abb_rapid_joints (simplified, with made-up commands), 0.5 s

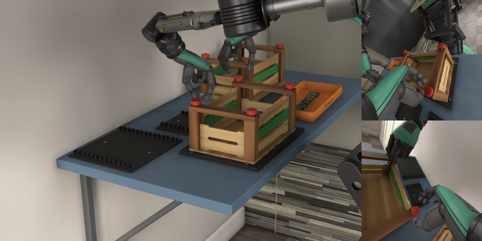R joints 78 51 -92 100 70 -43 16, 518 -127 181, -1 0 -100, 78 62 -1, 46, tips 15 16 124, 24 77 126, 6 77 125, -10 40 66, -22 39 59. L joints 79 19 -91 43 121 -90 -114, 516 109 160, 1 -2 -100, 70 71 -1, 12, tips 7 -38 121, 24 -65 126, 6 -65 126, -10 -40 65, -22 -39 59. Torso joints 354. Base. Camera -285 1435 667, 51 -79 -35, -84 -54 -3
T_ROB_R: MoveAbsJ [78.1,51.0,-92.4,99.6,69.9,-43.1,16.4], v10, fine, tool0;
T_ROB_R: g_MoveTo 46.0;
T_ROB_R: Set_thumb [15.4,16.2,123.9];
T_ROB_R: Set_index [24.1,77.3,125.7];
T_ROB_R: Set_middle [5.8,77.0,124.9];
T_ROB_R: Set_ring [-9.7,40.0,65.8];
T_ROB_R: Set_little [-21.6,38.9,59.5];
T_ROB_L: MoveAbsJ [78.6,18.5,-91.4,42.9,120.8,-90.3,-113.7], v10, fine, tool0;
T_ROB_L: g_MoveTo 11.8;
T_ROB_L: Set_thumb [6.7,-38.1,121.0];
T_ROB_L: Set_index [24.1,-65.2,125.6];
T_ROB_L: Set_middle [5.9,-64.7,125.7];
T_ROB_L: Set_ring [-9.8,-40.4,65.2];
T_ROB_L: Set_little [-21.7,-39.4,58.6];
Set_torso [353.9];
Set_base [0.0,0.0,0.0];

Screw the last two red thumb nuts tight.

T_ROB_R: MoveAbsJ [78.0,50.9,-92.4,99.4,70.1,-43.0,16.2], v10, fine, tool0;
T_ROB_R: g_MoveTo 46.1;
T_ROB_R: Set_thumb [15.4,16.3,123.9];
T_ROB_R: Set_index [24.0,76.7,125.8];
T_ROB_R: Set_middle [5.8,77.1,124.8];
T_ROB_R: Set_ring [-9.8,39.9,65.7];
T_ROB_R: Set_little [-21.4,39.0,59.6];
T_ROB_L: MoveAbsJ [79.0,41.9,-95.6,79.1,114.7,-49.7,-57.9], v300, fine, tool0;
T_ROB_L: g_MoveTo 47.3;
T_ROB_L: Set_thumb [22.9,-9.2,125.0];
T_ROB_L: Set_index [23.9,-71.8,125.3];
T_ROB_L: Set_middle [5.9,-72.0,125.3];
T_ROB_L: Set_ring [-9.8,-40.5,66.1];
T_ROB_L: Set_little [-21.5,-39.4,58.7];
Set_base [-0.1,0.0,0.0];
